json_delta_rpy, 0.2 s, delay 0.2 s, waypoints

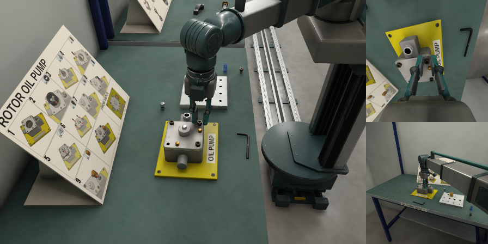R 535 595 949, 0 0 -100, -99 16 0, 17. Base. Camera 502 1197 1477, 10 -74 -67, -99 -10 -3

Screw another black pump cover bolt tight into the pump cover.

{"arm": {"position": {"x": 6.3, "y": 2.4, "z": 0.1}, "rotation": {"roll": -0.5, "pitch": 0.1, "yaw": 60.8}}, "base": {"forward": 0.0, "left": 0.1, "turn_left": 0.0}}
